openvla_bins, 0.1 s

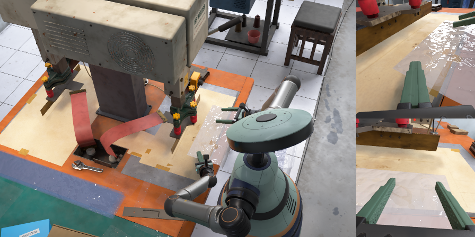R 233 -17 2289, -85 -2 53, 39 -70 60, 80. L 105 180 2129, -17 -46 87, 98 -18 10, 0. Camera 2456, -4 -66 -75

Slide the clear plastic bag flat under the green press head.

128 129 130 128 128 128 255 128 129 130 128 128 128 0
